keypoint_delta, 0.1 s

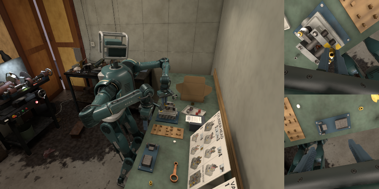R 0 599 700, -1 100 1, -29 1 -96, 80. L 141 731 1085, 0 100 0, -94 0 -34, 13. Base. Camera 882, -3 51 86, 100 6 0

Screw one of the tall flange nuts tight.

R501500500499500500499500500 L501501500489500497510500504 B500500500
